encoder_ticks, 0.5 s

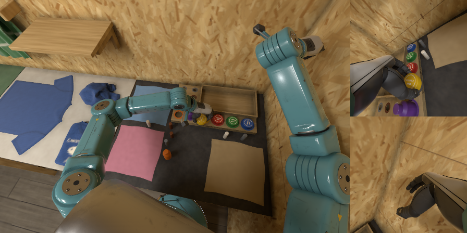R joints 105 -2 -60 53 15 -98 87, 715 -92 403, 49 -1 -87, 59 -73 34, 58, tips 15 10 124, 21 83 126, 4 83 126. L joints 72 40 -69 102 62 -61 14, 539 113 93, -1 0 -100, -71 70 0, 44, tips 15 -16 124, 21 -75 125, 4 -76 125. Torso joints 270. Base. Camera 189 11 781, 38 28 -88, 50 -86 -6
3240,2028,1363,2650,2218,932,3040,58,15,10,124,21,83,126,4,83,126,2863,2504,1268,3209,2757,1354,2207,44,15,-16,124,21,-75,125,4,-76,125,270,0,0,2048

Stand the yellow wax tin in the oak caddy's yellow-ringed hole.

3240,2028,1363,2650,2219,932,3040,58,15,10,124,21,83,126,4,83,126,2863,2446,1267,3058,2778,1395,2111,30,17,-33,121,20,-65,123,4,-69,123,270,0,0,2048
